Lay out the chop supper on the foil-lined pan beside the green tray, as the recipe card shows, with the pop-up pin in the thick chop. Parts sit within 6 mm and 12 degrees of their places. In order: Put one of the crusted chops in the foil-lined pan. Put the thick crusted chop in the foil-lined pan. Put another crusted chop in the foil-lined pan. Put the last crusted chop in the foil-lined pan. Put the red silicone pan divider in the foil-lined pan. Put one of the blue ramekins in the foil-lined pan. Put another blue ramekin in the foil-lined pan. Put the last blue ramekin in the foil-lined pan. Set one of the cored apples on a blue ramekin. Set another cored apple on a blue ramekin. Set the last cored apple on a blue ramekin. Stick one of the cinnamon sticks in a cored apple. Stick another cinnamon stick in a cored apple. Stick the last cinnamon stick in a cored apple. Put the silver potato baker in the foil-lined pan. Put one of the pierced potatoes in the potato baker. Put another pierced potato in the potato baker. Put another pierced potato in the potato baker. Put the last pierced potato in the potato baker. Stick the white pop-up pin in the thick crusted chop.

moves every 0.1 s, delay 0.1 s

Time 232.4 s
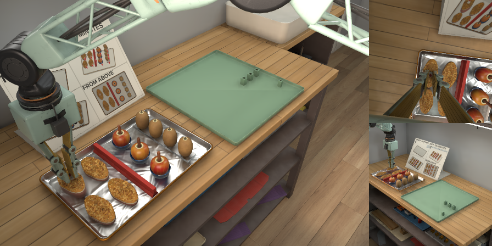C540 R421666396500600500567500574011e528534381

R500500500500500500521
hold
hold
hold
hold
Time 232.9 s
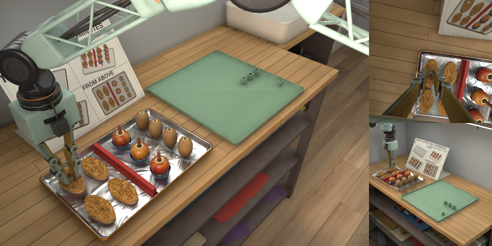C540 R421666396500600500567500574027e528534381

hold
R500499500
R501492500
R502483502
R506472509
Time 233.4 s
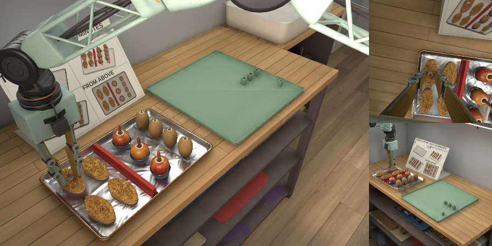C540 R421665396500600500567500574032e528533381

R510466517
R515461524
R517459527
R518460528
